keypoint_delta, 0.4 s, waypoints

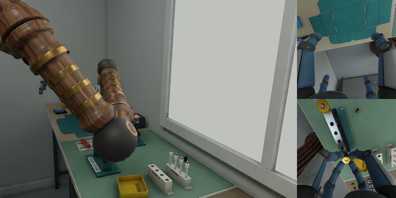R -157 359 919, 0 100 0, 80 -1 -60, 28, tips 0 -25 179, 23 0 178, 1 23 178, -24 0 178. L -610 280 1529, 0 100 0, 88 0 -48, 195, tips 0 110 179, 110 0 179, 0 -110 179, -110 0 179. Camera 520, 1 20 98, 100 -4 0

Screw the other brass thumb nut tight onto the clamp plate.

R499500499487499473515499528t500499500i501500501m499502501r499500501 L499500500501500500501500500
